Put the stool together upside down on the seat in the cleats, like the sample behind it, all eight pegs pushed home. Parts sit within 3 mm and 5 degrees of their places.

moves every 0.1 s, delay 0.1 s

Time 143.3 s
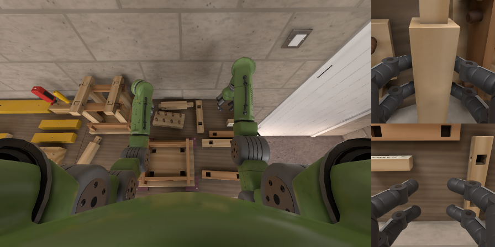C564 R559657353499600499400499497032t518476647i518524646m482524647r482476647e553611278 L438679361469594517408466519035t519524646i518473646m482474646r482525646e453637275 E500563

R507499499 L526480491498522522500
L524481491498522522500
L524481490498522522500
L524482490499521521500
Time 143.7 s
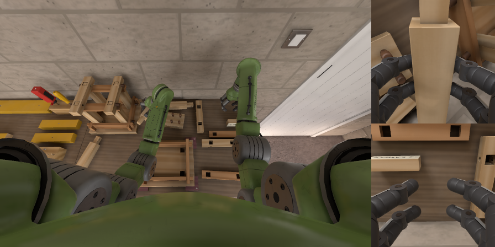C564 R561657352499600499400499497032t518476647i518524646m482524647r482476647e553611278 L448671357448581528434441547035t519524646i518473646m482473646r482525646e459639268 E500563

R499499499 L524481491499521521500
L523482491498522521500
L523482491498522521500
L521483490499520520500
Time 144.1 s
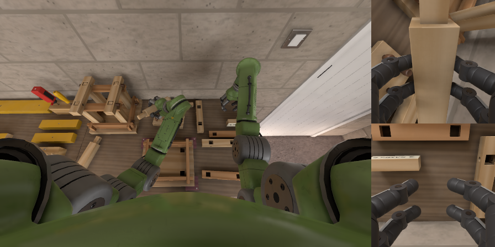C564 R560657353500600499400499497032t518476647i518524646m482524647r482476647e553611278 L458663354437564545473428564035t519524646i518473646m482473646r482525646e461641261 E500563

L519485491499517518500
L515488493499514514500
L510491495500510510500
L505495497500506505500
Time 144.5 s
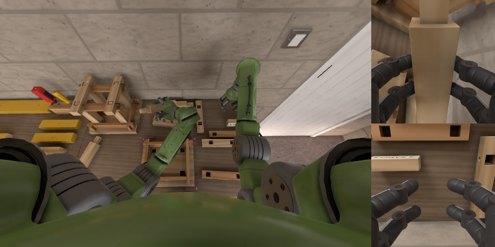C563 R560657353500600499400500497032t518476647i518524646m482524647r482476647e553611278 L465657352435550557502426567035t519524646i518473646m482473646r482525646e460642256 E500563

hold
L500499499
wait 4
R499499498
hold
